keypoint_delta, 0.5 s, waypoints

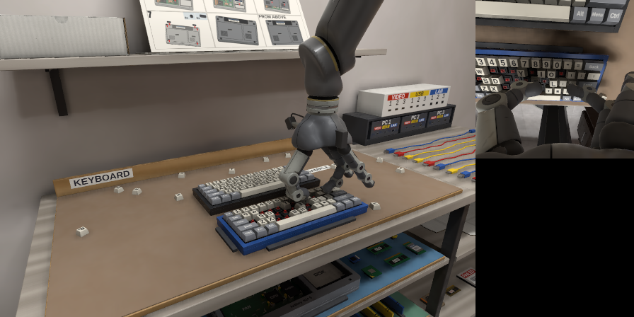R 160 296 578, 0 100 0, 89 0 45, 42, tips 0 -34 158, 30 124 157, 0 32 161, -30 124 158. Base. Camera 352, -1 35 94, 100 2 0

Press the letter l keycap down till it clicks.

R512488506491505496535494519t500487516i500500500m500513516r500502498 B500500500
